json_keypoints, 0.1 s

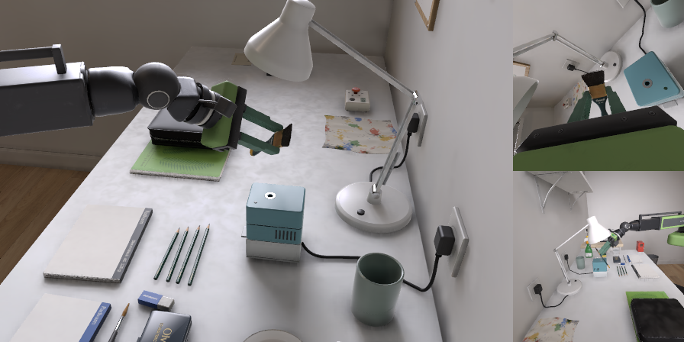R 327 836 212, 15 81 -57, 50 -56 -66, 34. Camera 931 353 654, -67 49 -56, 59 81 0
{"arm": {"points": [309.3, 739.4, 280.4, 313.8, 851.4, 229.8, 340.9, 821.1, 194.0]}}

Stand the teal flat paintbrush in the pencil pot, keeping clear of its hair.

{"arm": {"points": [364.8, 752.5, 299.8, 383.2, 866.7, 261.4, 408.2, 846.0, 234.8]}}
